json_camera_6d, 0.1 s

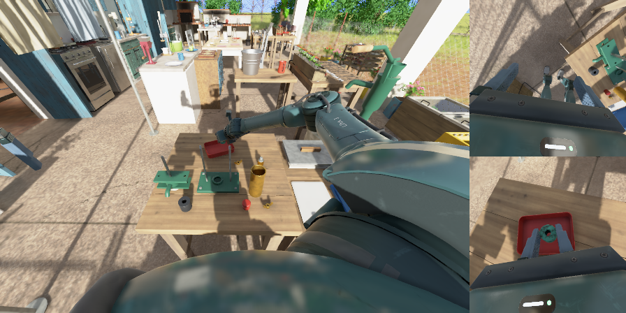R -62 -95 808, -35 9 93, 87 -34 36, 31. L -485 39 315, 0 73 69, 82 -40 42, 110. Base. Head -35 43. Camera 574, 0 -73 -69
{"right": {"position": [-0.062, -0.095, 0.808], "rotation": [-0.348, -0.937, -0.043, 0.869, -0.339, 0.360], "gripper": 0.031}, "left": {"position": [-0.485, 0.039, 0.315], "rotation": [-0.577, -0.561, 0.594, 0.817, -0.396, 0.419], "gripper": 0.110}, "base": [0.000, 0.000, 0.000], "head": [-0.615, 0.757]}

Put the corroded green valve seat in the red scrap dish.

{"right": {"position": [-0.061, -0.096, 0.816], "rotation": [-0.347, -0.937, -0.042, 0.870, -0.338, 0.358], "gripper": 0.000}, "left": {"position": [-0.485, 0.040, 0.314], "rotation": [-0.577, -0.561, 0.594, 0.817, -0.397, 0.419], "gripper": 0.110}, "base": [0.000, 0.000, 0.000], "head": [-0.614, 0.757]}
